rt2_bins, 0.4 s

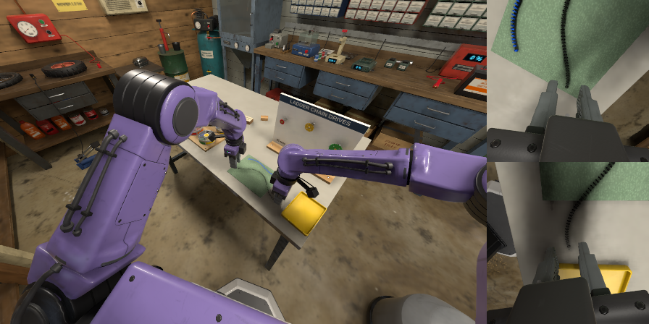R 460 -12 860, 0 0 -100, 96 -26 0, 28. L 573 203 863, 0 0 -100, -100 6 0, 28. Base. Camera 125 24 1395, 64 20 -74, 30 -95 0

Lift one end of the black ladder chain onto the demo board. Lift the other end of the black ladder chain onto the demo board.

0 128 129 111 128 128 130 178 128 128 112 128 128 141 179 128 128 128
